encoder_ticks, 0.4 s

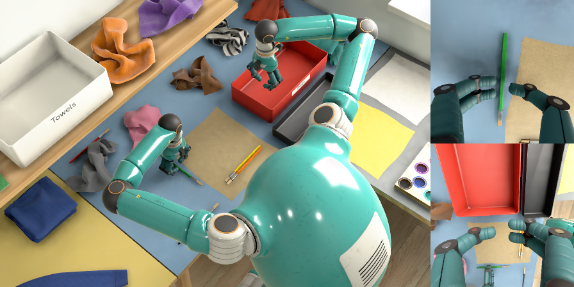R joints 94 102 -48 124 -71 95 50, 401 -326 183, -1 1 -100, -100 0 1, 18, tips 0 -18 129, 12 17 130, -12 17 131. L joints 108 44 -78 99 -95 83 -10, 488 32 14, 0 0 -100, 2 -100 0, 18, tips 0 18 130, 12 -17 130, -12 -17 131. Torso joints 361. Base. Camera -325 684 1614, 40 -41 -82, -76 -65 -4
3116,3211,1498,3461,1245,3123,2613,18,0,-18,129,12,17,130,-12,17,131,3272,2544,1156,3176,967,2994,1939,18,0,18,130,12,-17,130,-12,-17,131,361,0,0,2048

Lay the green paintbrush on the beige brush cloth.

3116,3211,1498,3461,1245,3123,2613,18,0,-18,129,12,17,130,-12,17,131,3267,2541,1153,3174,962,2990,1939,18,0,18,130,12,-17,130,-12,-17,130,362,0,0,2048
